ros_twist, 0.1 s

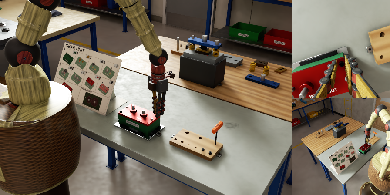R 526 -250 102, 0 0 -100, -19 -98 0, 19. Base. Camera -575 -1124 981, 66 56 -50, 65 -76 0

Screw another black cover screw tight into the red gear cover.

twist: {linear: {x: 0.003, y: 0.000, z: 0.013}, angular: {x: 0.01, y: 0.01, z: 2.16}}
gripper: {position: 0.019}
cmd_vel: {linear: {x: 0.000, y: 0.000}, angular: {z: 0.00}}
